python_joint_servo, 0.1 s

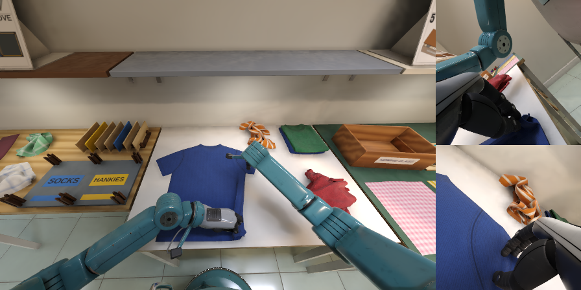R joints 39 15 -42 92 -3 -89 64, 557 -156 796, 1 0 -100, 90 -44 1, 32, tips 15 29 124, 21 70 125, 4 82 125. L joints 21 26 -53 120 59 -51 -35, 288 -54 823, 0 -41 -91, -4 91 -41, 0, tips 14 -40 125, 23 -51 126, 3 -51 126. Torso joints 285. Base. Head -1 46. Camera 157 -2 1341, 70 -1 -72, -2 -100 0
right.servo_j([0.686, 0.261, -0.735, 1.605, -0.048, -1.560, 1.121])
right.gripper.move(0.032)
right.move_thumb(0.015, 0.029, 0.124)
right.move_index(0.021, 0.070, 0.125)
right.move_middle(0.004, 0.082, 0.125)
left.servo_j([0.365, 0.461, -0.921, 2.090, 1.029, -0.892, -0.607])
left.gripper.move(0.000)
left.move_thumb(0.014, -0.040, 0.125)
left.move_index(0.023, -0.051, 0.126)
left.move_middle(0.003, -0.051, 0.126)
torso.move(0.285)
base.move(0.000, 0.000, 0.000)
head.move(-0.017, 0.800)

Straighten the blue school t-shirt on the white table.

right.servo_j([0.685, 0.259, -0.735, 1.599, -0.042, -1.562, 1.121])
right.gripper.move(0.026)
right.move_thumb(0.015, 0.034, 0.124)
right.move_index(0.021, 0.069, 0.125)
right.move_middle(0.004, 0.081, 0.125)
left.servo_j([0.368, 0.465, -0.918, 2.097, 1.028, -0.898, -0.601])
left.move_thumb(0.019, -0.072, 0.109)
left.move_index(0.018, -0.028, 0.114)
left.move_middle(0.005, -0.039, 0.119)
